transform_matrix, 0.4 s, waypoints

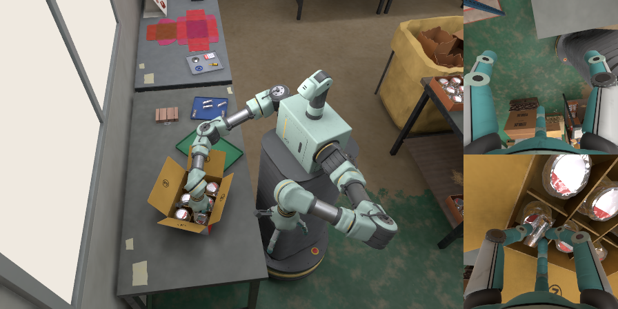R 558 -23 918, 0 0 -100, -65 -76 0, 20, tips 0 -24 146, 11 10 143, -11 10 143. L 383 344 1240, 0 0 -100, 0 -100 0, 142, tips 0 82 147, 71 -41 147, -71 -41 147. Base. Camera 773 745 2345, -28 -56 -78, -89 45 -1
right matrix: 0.757 -0.653 -0.001 0.558 -0.653 -0.757 0.000 -0.023 -0.001 0.000 -1.000 0.918; gripper: 0.020; thumb: 0.000 -0.024 0.146; index: 0.011 0.010 0.143; middle: -0.011 0.010 0.143
left matrix: 1.000 0.000 0.000 0.383 0.000 -1.000 0.000 0.344 0.000 0.000 -1.000 1.240; gripper: 0.142; thumb: 0.000 0.082 0.147; index: 0.071 -0.041 0.147; middle: -0.071 -0.041 0.147
base: 0.000 0.000 0.000

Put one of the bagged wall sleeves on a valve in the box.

right matrix: 0.757 -0.653 0.000 0.558 -0.653 -0.757 0.000 -0.022 0.000 0.000 -1.000 0.903; gripper: 0.005; thumb: 0.000 -0.014 0.143; index: 0.010 0.006 0.141; middle: -0.009 0.006 0.141
left matrix: 1.000 0.000 -0.001 0.383 0.000 -1.000 0.000 0.344 -0.001 0.000 -1.000 1.240
